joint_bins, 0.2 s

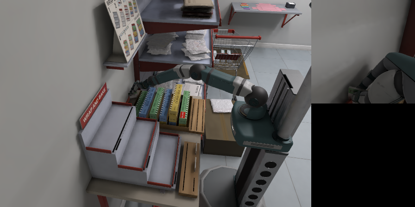R joints 21 76 48 5 56, 846 -270 901, 56 31 -77, 46 -89 -3, 0, tips 16 39 124, 17 53 126, 7 45 63. Torso joints 689. Base. Camera 407 986 1845, 15 -77 -62, -98 -19 -1

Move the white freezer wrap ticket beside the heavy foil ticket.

127 128 126 132 124 0 128 128 128 128 128 128 128 128 128 128 128 128 128
